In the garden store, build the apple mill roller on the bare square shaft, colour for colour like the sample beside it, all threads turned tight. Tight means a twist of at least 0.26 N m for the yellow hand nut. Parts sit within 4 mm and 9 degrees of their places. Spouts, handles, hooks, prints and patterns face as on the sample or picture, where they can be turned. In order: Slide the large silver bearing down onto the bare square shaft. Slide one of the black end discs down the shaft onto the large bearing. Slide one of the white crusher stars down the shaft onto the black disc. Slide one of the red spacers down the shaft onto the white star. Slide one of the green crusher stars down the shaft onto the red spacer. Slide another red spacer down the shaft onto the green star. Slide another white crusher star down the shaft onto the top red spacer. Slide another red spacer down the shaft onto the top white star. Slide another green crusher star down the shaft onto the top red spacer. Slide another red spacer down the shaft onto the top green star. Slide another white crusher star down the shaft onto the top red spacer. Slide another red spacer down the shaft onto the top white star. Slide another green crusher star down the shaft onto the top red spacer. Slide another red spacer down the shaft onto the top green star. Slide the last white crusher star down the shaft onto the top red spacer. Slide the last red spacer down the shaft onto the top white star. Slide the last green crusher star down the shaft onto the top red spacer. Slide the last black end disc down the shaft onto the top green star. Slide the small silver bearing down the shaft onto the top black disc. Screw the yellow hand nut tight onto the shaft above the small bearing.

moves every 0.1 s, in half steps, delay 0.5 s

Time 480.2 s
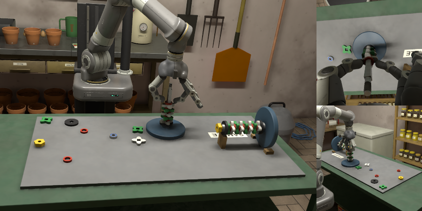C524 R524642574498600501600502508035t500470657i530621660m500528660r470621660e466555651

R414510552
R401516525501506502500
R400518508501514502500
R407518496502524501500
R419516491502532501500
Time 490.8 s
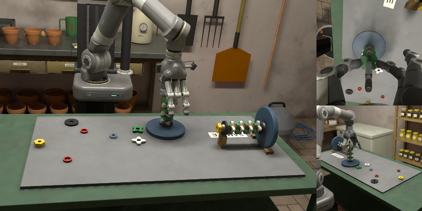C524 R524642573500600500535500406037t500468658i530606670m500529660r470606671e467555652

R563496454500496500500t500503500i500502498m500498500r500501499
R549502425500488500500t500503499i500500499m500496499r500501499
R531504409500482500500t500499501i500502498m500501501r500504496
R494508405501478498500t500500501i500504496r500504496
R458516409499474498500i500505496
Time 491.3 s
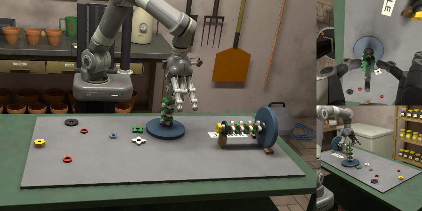C524 R533638574500600500535500406037t500468658i530624658m500529660r470623658e473558650

R429518421499472498500r500503497
R417520434498474499500
R410522443498474499500i500501499
R404522449500474500500r500503497
R403522455500474500500
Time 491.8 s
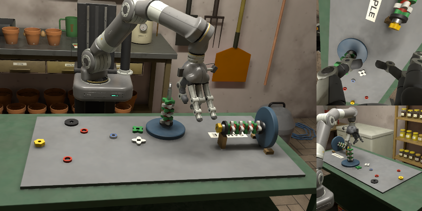C524 R540639552499600501549501413033t500470658i530621660m500527660r470621661e481573631

R402524459500472500500r500503497e464492487
R401522461500474500500r500503497
R400522463498474499500r500503497
R400524463498474501500
R402522463499474502500
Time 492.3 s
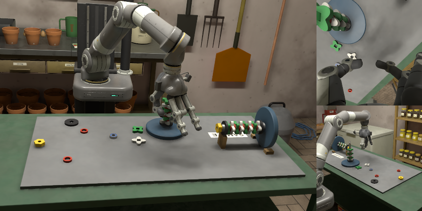C524 R516645536500600501570500429033t500470658i530625657m500527660r470619662e471572623

R402522463500474500500
R400524463500474500500
R400524463500474500500
R403524461500474500500
R400522463499474502500r500506495
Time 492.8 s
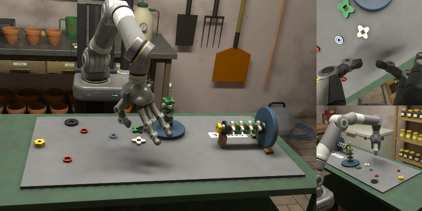C524 R488652525500600500586500450033t500470658i530625657m500527660r470616665e460572619

R402522465499476502500
R414520467498482499500
R427518473498490499500r500505496
R449512481r500505496
R472506490r500505496
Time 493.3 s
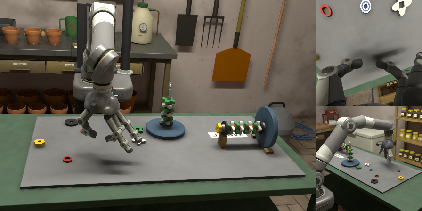C524 R463658515500600500596500471033t500470658i530625657m500527660r470616665e450575612

R487502494r500504496
hold
Rr500503497
hold
R502500501
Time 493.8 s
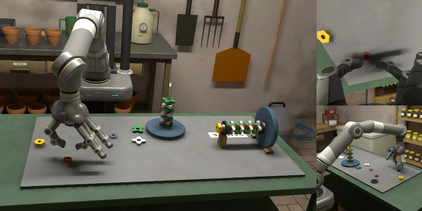C524 R441663508500600500599500485033t500470658i530625657m500527660r470621661e440581605

R502510501r500504496
R502522501r500504496
R502538501
R502548501
R502542501
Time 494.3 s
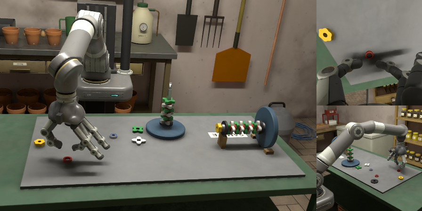C524 R440663507500600500599500485033t500470658i530625657m500527660r470622660e440581605

R502526501t500505500m500496500r500503497
R500512500500500500500m500495500
Rt500505500m500495500
Rt500504500m500495500
Rt500499499m500498499r500503497
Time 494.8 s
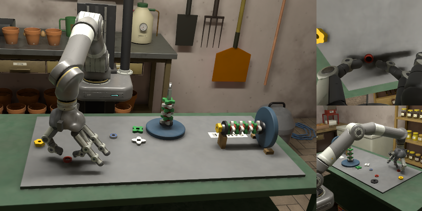C524 R440672507500600500599500485033t500470658i530625657m500527660r470622659e440583604

Rt500500498i500497503m500496497r500501499
Rt500501498i500494505m500496497r500499501
R500498500t500503498i500493506m500495498r500497502
R500490500i500494505r500496503
R501478502t500503499i500492506r500495504
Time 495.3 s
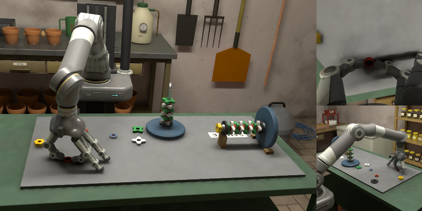C524 R440675507500600500599500485024t500475659i530625657m500523661r470621660e440584603

R510460509m500496499r500492505
R524442519i500494504r500493505
R541432533500498500500i500494504r500495504
R554430543502496501500i500495503r500494504
R565434550502494501500i500495503r500498501
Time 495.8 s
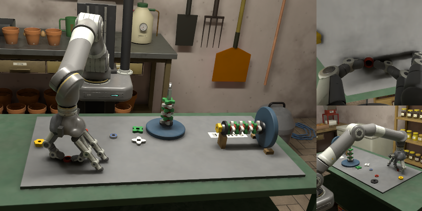C524 R440674507500600500599500485023t500474657i530618663m500521659r470617663e440584603

R569438555500494500500r500502499
R571442558500494500500i500497501r500501499
R571444558502494501500i500498501
R573446557502494501500r500500499e526472545
R573446557502492501500r500499500e525474545
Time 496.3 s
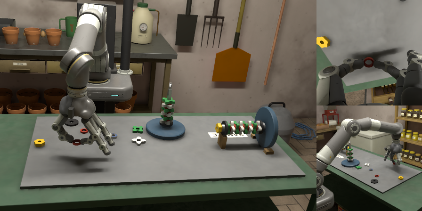C524 R449658514500600500599500487023t500474658i530608670m500521660r470609670e443575611

R573444559502492499500r500497501
R571446556502494499500
R571448556502494501500
R573448559502494501500
R574448559500494500500
